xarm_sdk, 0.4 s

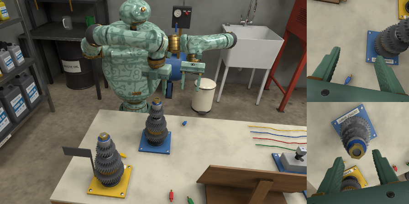R 556 45 1081, 1 5 -100, 54 84 5, 48. L 497 214 1044, 59 -25 -77, -39 -92 -1, 58. Base. Camera 1275 -117 1534, -81 16 -57, 19 98 1
right.set_servo_cartesian([555.6, 45.4, 1080.9, 177.3, -1.3, 147.5])
right.set_gripper_position(371)
left.set_servo_cartesian([497.4, 214.2, 1044.3, -179.6, -39.6, -23.5])
left.set_gripper_position(451)
base.move(0.0, 0.0, 0.0)

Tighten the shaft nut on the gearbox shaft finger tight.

right.set_servo_cartesian([555.2, 45.7, 1078.8, 179.5, 0.4, 150.9])
left.set_servo_cartesian([497.5, 213.9, 1044.3, -179.6, -39.6, -23.5])
